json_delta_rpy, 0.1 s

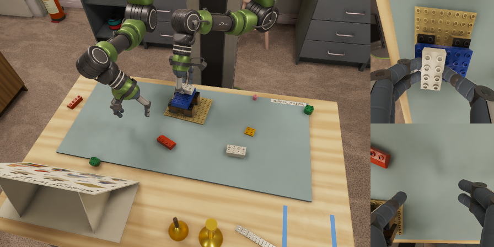R 539 -171 96, 0 0 -100, 12 -99 0, 78, tips 0 -48 145, 12 47 146, -12 47 146. L 393 -20 110, -4 1 -100, 99 -10 -4, 25, tips 0 21 144, 12 -21 146, -12 -21 146. Base. Camera 1065 198 816, -57 -20 -80, -24 97 -6

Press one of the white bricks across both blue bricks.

{"left": {"position": {"x": -0.1, "y": -0.2, "z": -2.2}, "grip": 0.08}}
